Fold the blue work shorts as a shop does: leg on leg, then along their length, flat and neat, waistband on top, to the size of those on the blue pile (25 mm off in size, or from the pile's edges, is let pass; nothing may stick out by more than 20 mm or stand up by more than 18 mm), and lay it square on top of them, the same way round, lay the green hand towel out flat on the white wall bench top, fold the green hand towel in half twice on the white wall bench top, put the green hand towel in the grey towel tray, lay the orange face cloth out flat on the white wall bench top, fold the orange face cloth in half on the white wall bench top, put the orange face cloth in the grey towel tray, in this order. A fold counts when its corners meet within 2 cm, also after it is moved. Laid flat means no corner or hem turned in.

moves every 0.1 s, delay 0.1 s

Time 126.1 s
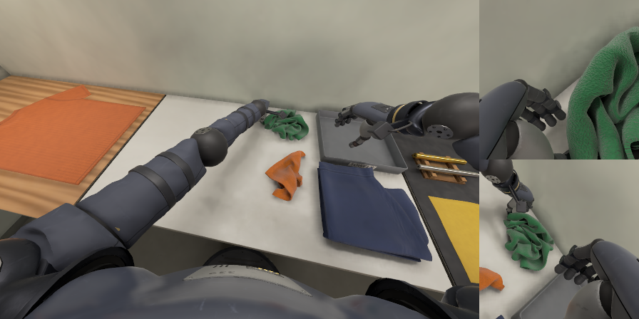C554 R579584335504598521476481595060t514509624i521584625m504585625r487585621l472587609e636564246 L530634415506595530473531409038t515479624i521426625m504426625r487425621l473423610e480574312 E506554

hold
Le514495494
Lt500505501
hold
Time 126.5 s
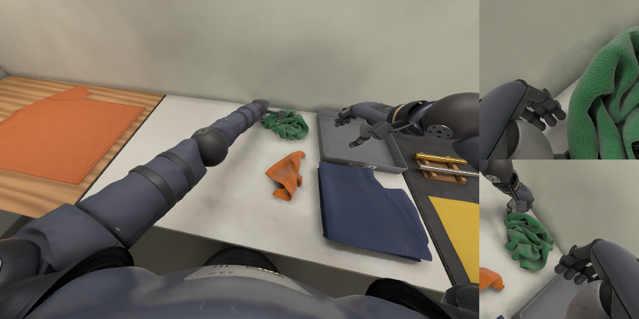C554 R579584335504598521476481595060t514509624i521584625m504585625r487585621l472587609e636564246 L530634415507595530473531409039t515479624i521426625m504426625r487425621l473423610e484572311 E506554

hold
L498502501t500506501
L497501502e476512507
L494502498e456526512
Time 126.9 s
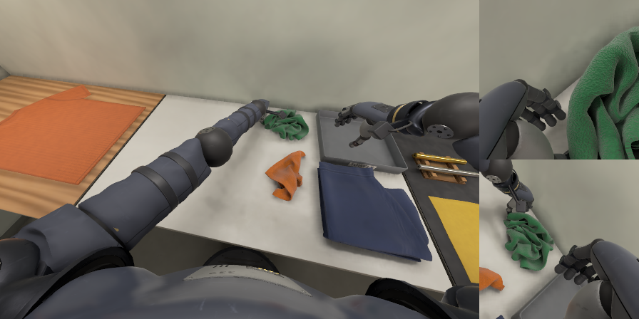C554 R579584335504598521476481595060t514509624i521584625m504585625r487585621l472587609e636564246 L529634415506595530472531409039t515480625i521426625m504426625r487425621l473423610e480574312 E506554

L489502497e457524508
L487503496e469515505
L487503496e474510504
L487503496e475509503
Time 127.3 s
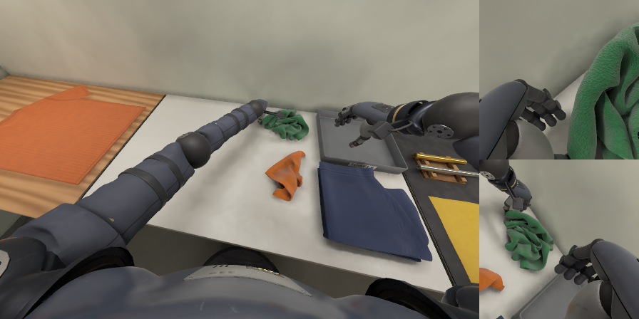C554 R579584335504598521476481595060t514509624i521584625m504585625r487585621l472587609e636564246 L526634414506595530473531409041t516481625i521426625m504426625r487425621l473423610e466581315 E506554

L485503495t499504500e473509503
L482503495
L480503494
L480503494
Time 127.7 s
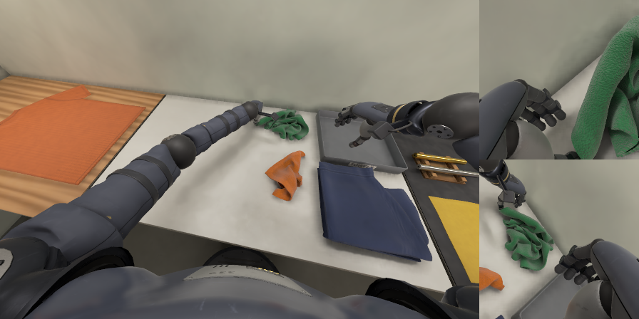C554 R579584335504598521476481595060t514509624i521584625m504585625r487585621l472587609e636564246 L520634412506595530473531409041t516482625i521426625m504426625r487425621l473423610e454584316 E506554

L480503494t499503500
L480503495
L480503495
L480503494t498503500
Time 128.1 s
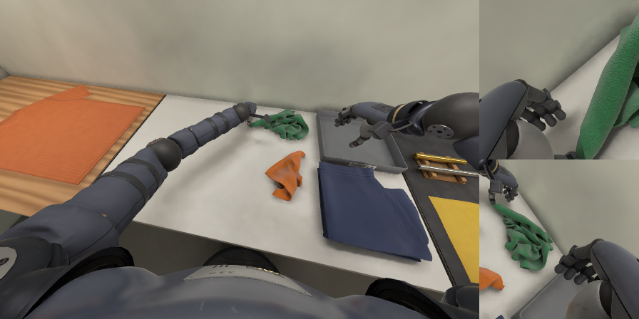C554 R579584335504598521476481595060t514509624i521584625m504585625r487585621l472587609e636564246 L512634409506595531473531409041t516482624i521426625m504426625r487425621l473423610e444587316 E506554

L481503494t498502500
L483503495
L489503497
hold
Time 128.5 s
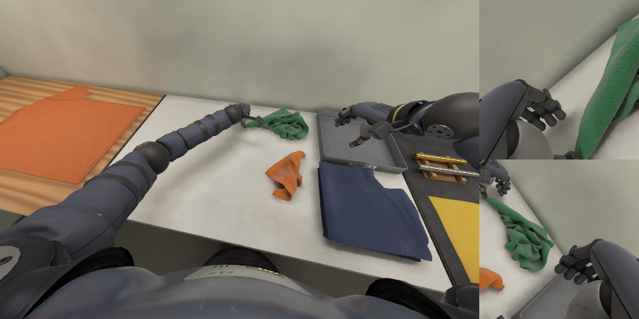C554 R579584335504598521476481595060t514509624i521584625m504585625r487585621l472587609e636564246 L505634407506595531473531409040t515481624i521426625m504426625r487425621l473423610e437589314 E506554

hold
hold
Lt500503500
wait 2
L496503498
